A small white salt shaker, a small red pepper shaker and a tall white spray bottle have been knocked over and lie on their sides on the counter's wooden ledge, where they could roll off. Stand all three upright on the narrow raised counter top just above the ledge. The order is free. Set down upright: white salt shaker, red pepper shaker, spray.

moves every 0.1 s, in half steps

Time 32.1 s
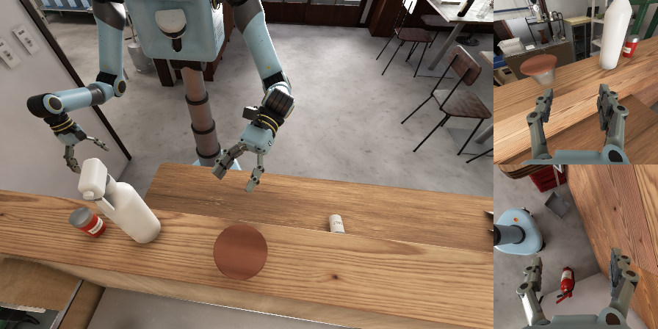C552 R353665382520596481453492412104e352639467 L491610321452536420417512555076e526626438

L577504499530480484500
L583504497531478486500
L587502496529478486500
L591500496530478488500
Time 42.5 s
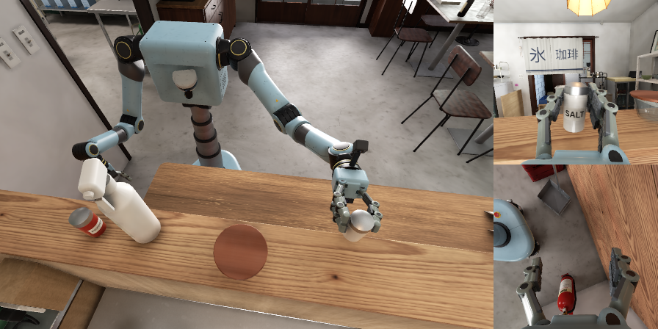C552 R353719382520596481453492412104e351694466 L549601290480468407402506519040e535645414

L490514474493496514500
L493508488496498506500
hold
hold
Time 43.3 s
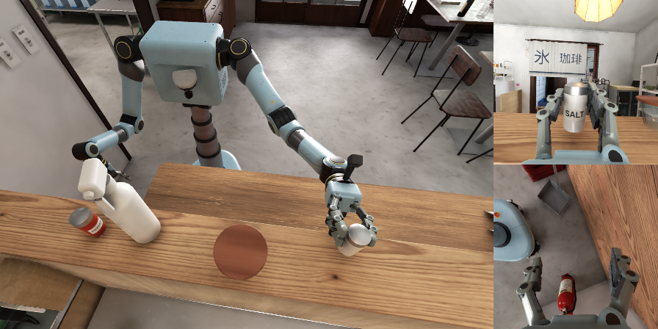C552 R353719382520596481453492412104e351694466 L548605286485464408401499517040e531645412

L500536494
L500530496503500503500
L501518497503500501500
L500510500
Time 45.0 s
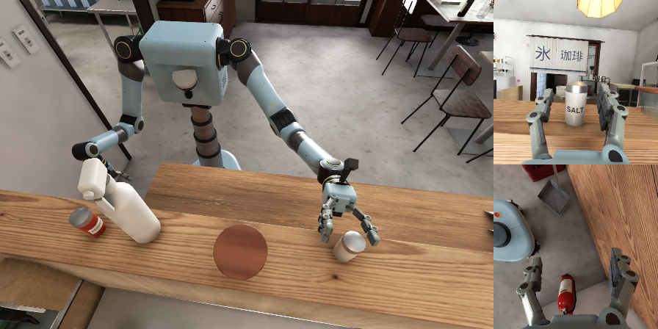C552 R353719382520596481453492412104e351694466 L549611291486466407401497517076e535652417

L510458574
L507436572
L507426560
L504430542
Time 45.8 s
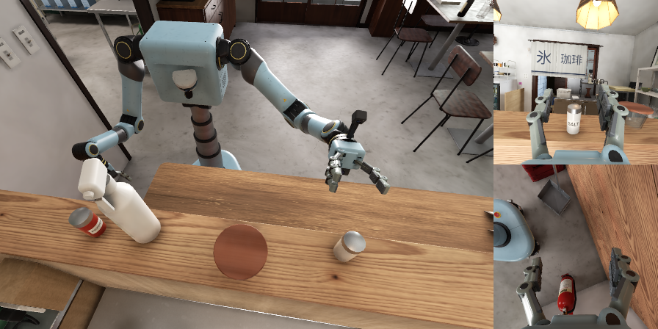C552 R353719382520596481453492412104e351694466 L551594308485466407401497517076e549652429

hold
hold
hold
hold
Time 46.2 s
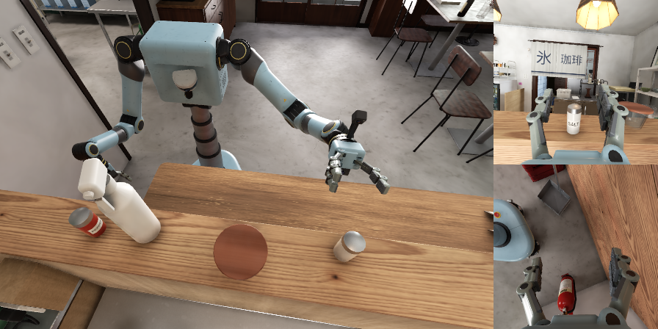C552 R353719382520596481453492412104e351694466 L552594308485466407401497517076e549652429

hold
hold
hold
hold
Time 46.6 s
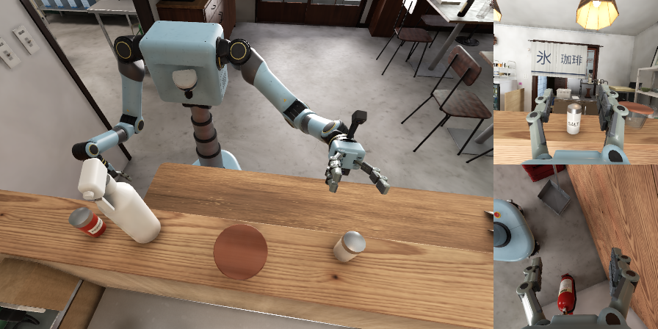C552 R353719382520596481453492412104e351694466 L552594308485466407401497517076e549652429

done
